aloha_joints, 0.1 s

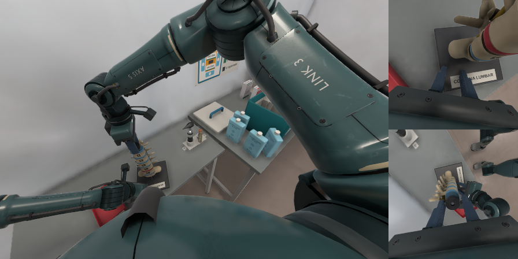R joints 117 -10 -124 78 -50 63 159, 424 95 282, -1 1 -100, -100 -1 1, 37. L joints 66 43 -119 112 18 -50 -96, 395 145 33, 45 -17 -88, -36 -93 0, 30. Torso joints 473. Base. Camera 105 -23 642, 67 -20 -72, -29 -96 0
[1.159, 0.749, -2.079, 1.953, 0.306, -0.875, -1.675, 0.27, 2.047, -0.180, -2.161, 1.369, -0.877, 1.093, 2.782, 0.34, 0.473, 0.000, 0.000, 0.000]

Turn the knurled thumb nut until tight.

[1.150, 0.736, -2.079, 1.932, 0.301, -0.875, -1.671, 0.27, 2.036, -0.181, -2.156, 1.351, -0.871, 1.111, 2.760, 0.37, 0.472, 0.000, 0.000, 0.000]
